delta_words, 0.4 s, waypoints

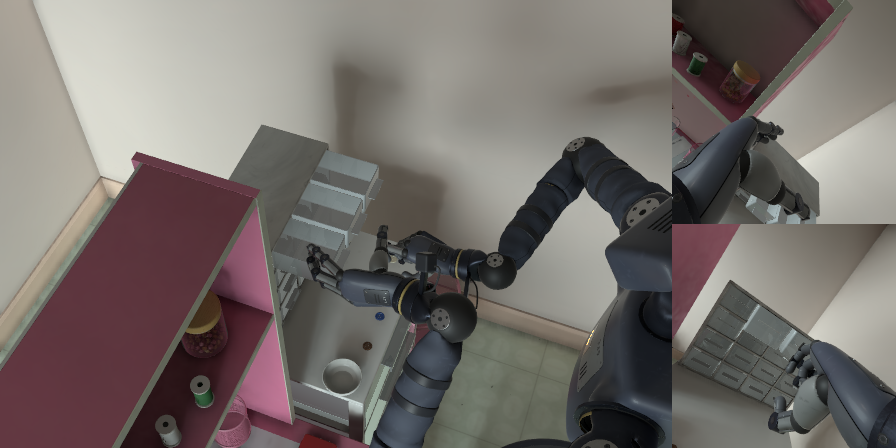R 89 1452 939, -58 78 21, -70 -62 36, 21, tips 16 22 107, 17 72 107, 6 44 75, -10 40 67, -21 39 60. L -3 1105 764, -23 21 95, 96 -11 26, 96, tips 15 12 123, 21 -106 124, 4 -106 125, -13 -107 122, -28 -104 102. Camera 1663, -2 81 59, 100 2 0

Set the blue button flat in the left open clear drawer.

R right 4 down 78 away 8 tipnear 6 cw 5 tipright 14 close 4t501503499i501495499m500500500r500500499l500501500 L right 0
